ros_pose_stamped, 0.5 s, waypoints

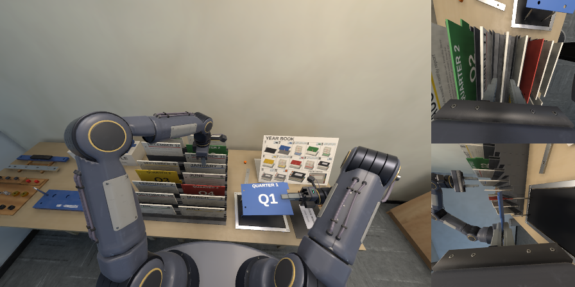R 365 -291 958, 1 98 -20, 9 -20 -98, 2. L 489 81 1047, 0 0 -100, -100 0 0, 26. Base. Camera 55 3 1594, 71 4 -70, 5 -100 0
right_pose: {position: {x: 0.3650, y: -0.2911, z: 0.9584}, orientation: {x: -0.776, y: -0.030, z: -0.031, w: 0.630}}
right_gripper: {position: 0.0024}
left_pose: {position: {x: 0.4887, y: 0.0810, z: 1.0468}, orientation: {x: -0.706, y: 0.708, z: 0.000, w: 0.001}}
left_gripper: {position: 0.0264}
base: {forward: 0.0000, left: 0.0000, turn_left: 0.000}

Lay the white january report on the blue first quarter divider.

right_pose: {position: {x: 0.3663, y: -0.2905, z: 0.9325}, orientation: {x: -0.780, y: 0.002, z: 0.000, w: 0.625}}
right_gripper: {position: 0.0002}
left_pose: {position: {x: 0.4889, y: 0.0809, z: 1.0471}, orientation: {x: -0.706, y: 0.708, z: 0.000, w: 0.000}}
base: {forward: 0.0000, left: -0.0001, turn_left: 0.000}
